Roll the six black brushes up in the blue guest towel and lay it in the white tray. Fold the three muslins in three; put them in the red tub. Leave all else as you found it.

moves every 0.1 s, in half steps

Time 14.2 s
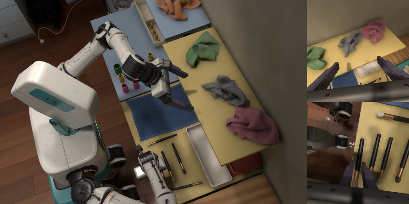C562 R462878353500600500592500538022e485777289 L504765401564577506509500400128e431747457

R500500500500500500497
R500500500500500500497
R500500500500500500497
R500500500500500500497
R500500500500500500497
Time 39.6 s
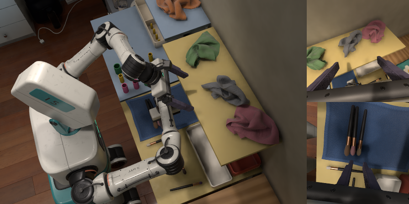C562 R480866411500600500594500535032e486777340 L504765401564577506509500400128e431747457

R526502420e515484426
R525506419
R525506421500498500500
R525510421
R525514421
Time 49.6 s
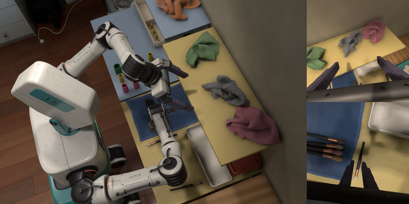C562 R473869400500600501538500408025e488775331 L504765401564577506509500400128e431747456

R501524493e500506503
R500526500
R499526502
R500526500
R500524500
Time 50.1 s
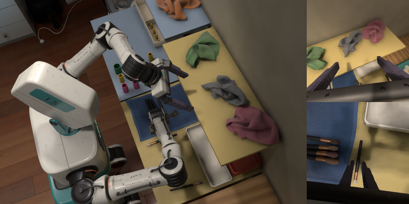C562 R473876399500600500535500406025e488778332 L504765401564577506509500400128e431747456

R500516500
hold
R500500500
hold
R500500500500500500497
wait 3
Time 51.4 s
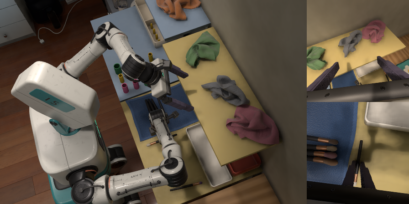C562 R473878399500600500535500406016e489780332 L504765401564577506509500400128e431747456

R500500500500500500497
hold
R500500500500500500497
hold
R500500500500500500497
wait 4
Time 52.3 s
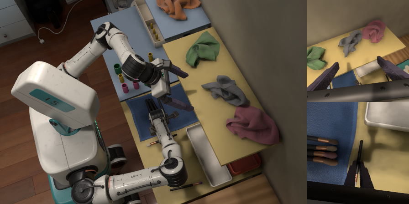C562 R473878399500600500535500406011e489780332 L504765401564577506509500400128e431747456

R500464500
R500432500500498500500
R500440503500486500500
R499470507499474502500e496482505
R500486516499468502500
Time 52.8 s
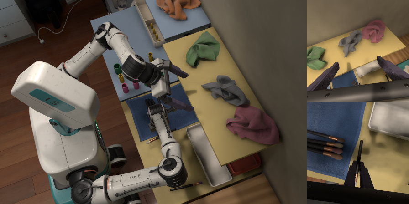C562 R473867400500600500547500412011e488774330 L504765401564577506509500400128e431747456

R501490524500466500500
R499490528500466500500
R500490534500466500500
R499492538500466500500
R499494541500466500500
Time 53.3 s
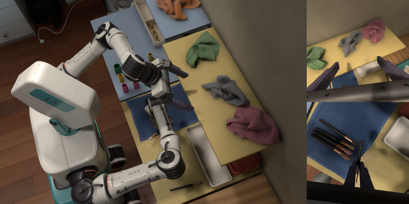C562 R473865408500600500571500429011e487775337 L504765401564577506509500400128e431747456

R499494541501466498500
R499494541501466498500
R500496540500466500500
R500498537500466500500e487502534
R500500534501466498500
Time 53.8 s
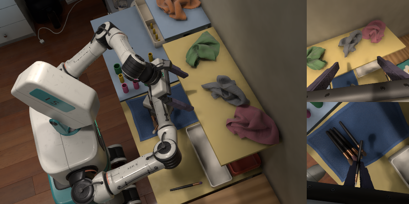C562 R472863420500600500591500459011e484777347 L504765401564577506509500400128e431747456

R500500531501466498500
R500502531500466500500
R500502531500466500500
R498502533501466498500
R500504531501466498500
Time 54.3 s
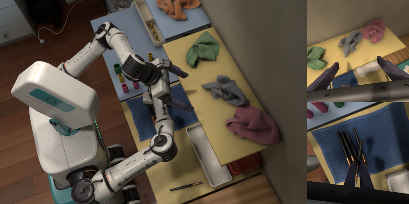C562 R472864428500600500600500490011e480780354 L504765401564577506509500400128e431747456

R500504531500466500500
R500506531500466500500
R501506533500466500500
R501506533501466498500
R500508531501466498500e480506530
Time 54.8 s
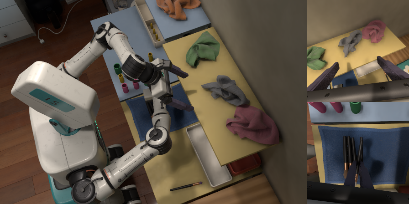C562 R472866437500600500597500523011e476784362 L504765401564577506509500400128e431747456

R499512528500470500500
R500514518500482500500
R499518507
R500522500
R500522500
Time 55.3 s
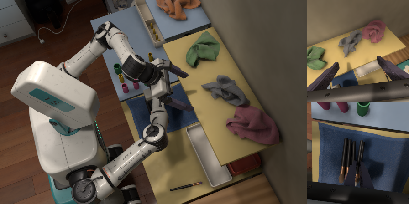C562 R472870440500600500594500533011e472787367 L504765401564577506509500400128e431747457

R500520500
R500520500
hold
R500504500
hold
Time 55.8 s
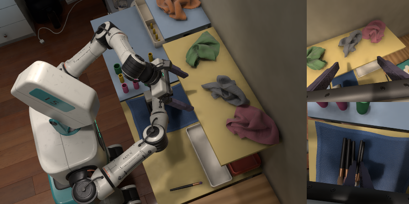C562 R472874440500600500594500533011e472789367 L504765401564577506509500400128e431747457

hold
R500500500500498500507
hold
hold
hold
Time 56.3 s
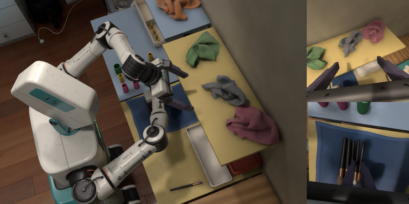C562 R472874440500600500594500534018e472789367 L504765401564577506509500400128e431747457

hold
hold
R501474498500508500500
R501452496500514500500
R504458485500524500500
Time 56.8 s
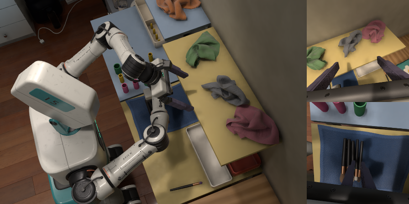C562 R472867439500600500596500527018e473787366 L504765401564577506509500400128e431747457

R508480472500532500511e519476474
R512490458500536500500e527480462
R515492445500536500500e533482449
R518492436500534503500e535482440
R520492427499534502500e533478433
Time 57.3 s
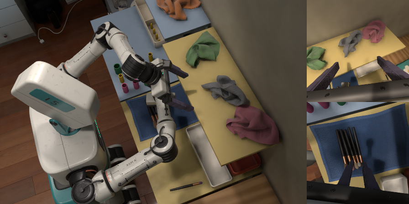C562 R476864427500600501600500497029e481781354 L504765401564577506509500400128e431747456

R523496420499536502500e531480429
R523496417500536500500
R523496414500536500500
R523496414499536502500
R523498417499536502500
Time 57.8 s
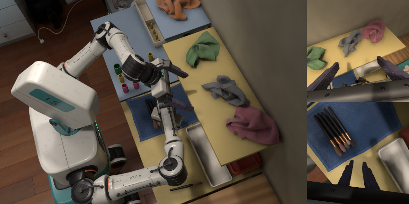C562 R482863402500600501592500460029e488776332 L504765401564577506509500400128e431747457

R522498422499534502500e508488426
R521498423497534500500e503486432
R521500423497536500500e500490432
R521502423499536502500e497494429
R522504422500534500500e494498424
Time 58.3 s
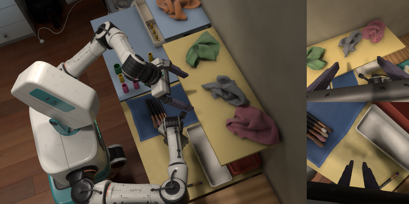C562 R488863381500600501574500432029e489774311 L504765401564577506509500400128e431747457

R522506422500534500500e490500426
R520506420499536502500e486500427
R520506420499536502500e481502429
R522508419497534500500e479504429
R523510420498534499500e476508432
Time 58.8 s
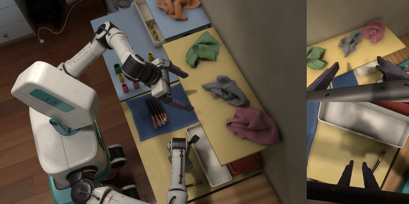C562 R494865359500600500547500412029e485774290 L504765401564577506509500400128e431747457

R522512422498536499500e473510435
R522514422500536500500e469510437
R521516426499532502500
R513520454499520502500
R503528484
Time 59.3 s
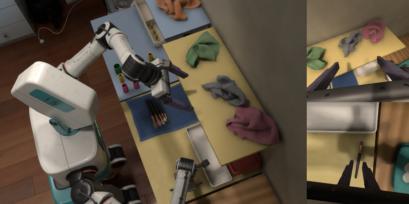C562 R499870342499600500523501403029e478777275 L504765400564577506509500400128e431747457

R500530500
R500532503
R500532500
R500528500
R500516500
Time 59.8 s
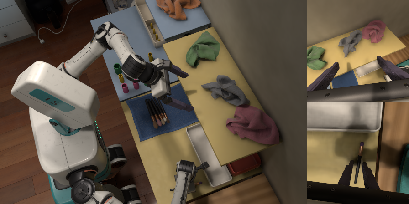C562 R499877343500600500523500403029e479781277 L504765401564577506509500400128e431747456

R500506500
hold
hold
R500500500501500498497
hold
hold
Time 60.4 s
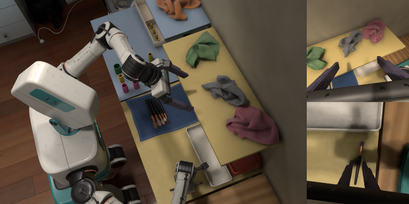C562 R499878343500600501523500403029e479781276 L504765401564577506509500400128e431747456

hold
R500500500499500502497
hold
R500500500500500500497
hold
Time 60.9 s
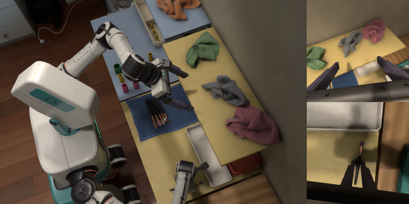C562 R499878343500600500523500403020e479781277 L504765401564577506509500400128e431747456

R500500500500500500497
hold
R500500500500500500497
hold
R500500500500500500497
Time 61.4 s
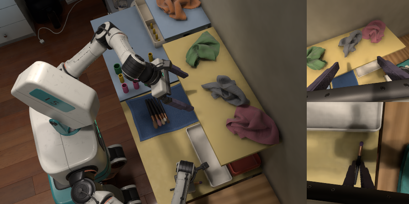C562 R499878343500600500523500403011e479781277 L504765401564577506509500400128e431747456

hold
R500500500500500500497
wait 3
R500462500
R500430503500498500500e489470488
R496442507500486500500e494470498
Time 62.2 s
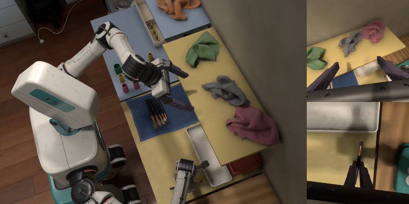C562 R499871343500600500523500403011e478778275 L504765401564577506509500400128e431747456

R493470518500474500500e504482511
R488486532500468500500e513492524
R484488547500466500500
R479490558500464500500
R477492570500464500500
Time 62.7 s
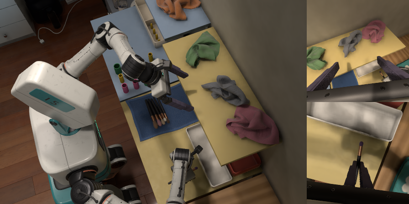C562 R495865353500600500551500414011e481775282 L504765401564577506509500400128e431747456

R474494577500466500500
R473494582500468500500e526490577
R471494580500468500500e522492579
R473494582500468500500e518496578
R471498580502468501500e513500577
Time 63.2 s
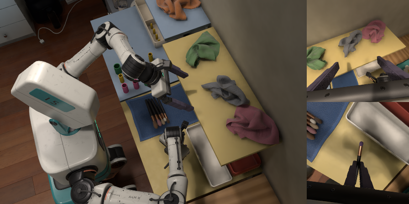C562 R488864375500600499575499434011e488773304 L504765401564577506509500400128e431747456

R473498582502468501500e509500576
R474498577503468500500
R475500573501466498500
R477500570501466498500
R477500567500466500500
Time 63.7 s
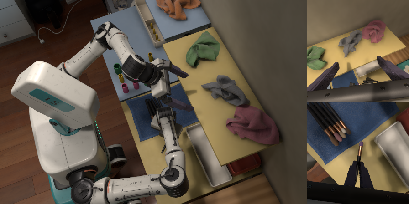C562 R481863394500600500591500458011e489775324 L504765401564577506509500400128e431747456

R477500567502466501500
R477502567502466501500e488508566
R477502567501466498500e484506568
R476504569501466498500e482512564
R476506569502466501500e478512566
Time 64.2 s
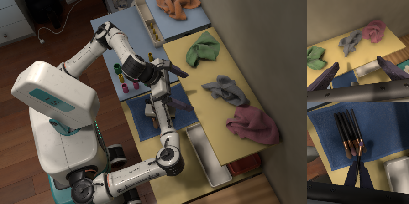C562 R474864414500600500600500492011e485778342 L504765401564577506509500400128e431747456

R477506567500464500500e475514563
R477506567501464498500e474516559
R477506567503466500500e470518563
R479508568503466500500
R480510564501468498500
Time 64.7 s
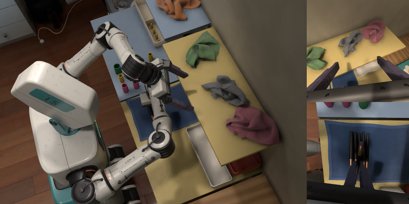C562 R468866432499600500597501525011e477782360 L504765401564577506509500400128e431747456

R488514539501480498500
R495516512
R501518498
R501520498
R500520500
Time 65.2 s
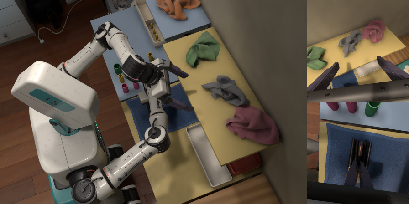C562 R466870437500600500594500534011e474786364 L504765400564577506509500400128e431747456

R500518500
R500510500
hold
hold
hold
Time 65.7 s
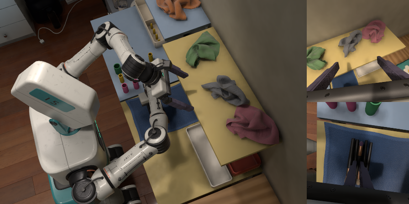C562 R466873437500600500594500534011e474788364 L504765401564577506509500400128e431747457

hold
R502500501500500500507
hold
hold
hold
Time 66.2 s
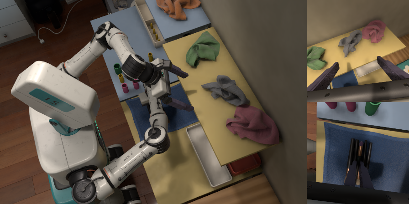C562 R466873437500600500594500534014e474788365 L504765401564577506509500400128e431747457

hold
hold
hold
hold
hold
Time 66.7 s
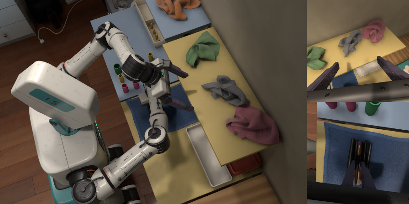C562 R466873437500600500594500534018e474788365 L504765401564577506509500400128e431747457

R500480500 L470502517493488505460
R498460499 L440502533485476508460e469478534
R493458489 L429502540482472509460e451464542
R488468477500500500516 L431506538482472511460e452470538
R486478467e516474475 L436508535482472511460e453474534
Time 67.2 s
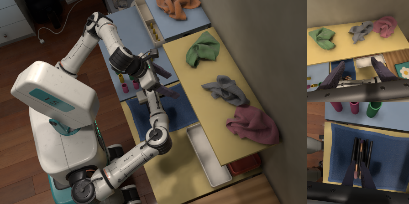C562 R464864434500600501594500534018e476783362 L489766409556582508531488406088e423742465

R481488460e516476472 L438508536482472511460e456478533
R478492458 L438508536482472511460e452480532
R478494455 L440510536482470511460e454486532
R477496456 L445512534482470511463e464496530
R478500458 L446512533484472513500e471504531
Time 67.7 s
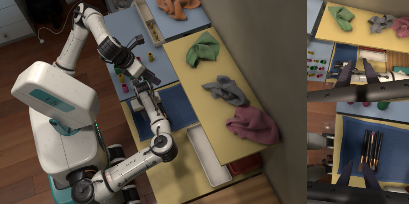C562 R458863422500600501594499534034e481778353 L473769419546588508557478421034e410738474

R478504458 L446514536484472513500e467502530
R477508459 L448518537485470511500e454494529
R476516461 L448528537487470512500e456500531
R476522464 L446536538490470512500e464512533
R479528466 L447548541490470512500e466522537
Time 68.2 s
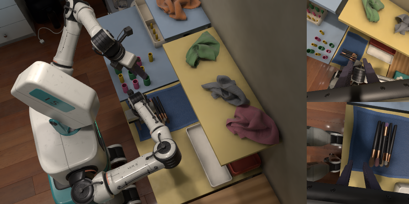C562 R453866413500600501594499534034e484777347 L459775428536593508577476441034e400739483

R481526470 L447556541490468512500
R487516481 L448566543490468512500
R495506493 L451572539488470514500
L453574536488470514500
L459576533490468512500e467538532
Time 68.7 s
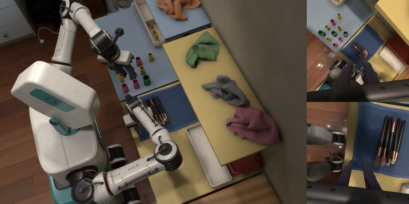C562 R450869409500600501594500534034e484778346 L444795440522597506594481472034e390749494

L464578527490468512500e468536528
L469580524490470512500e474538525
L478580520491470511500
L484578515491472511500
L490584512495476509500
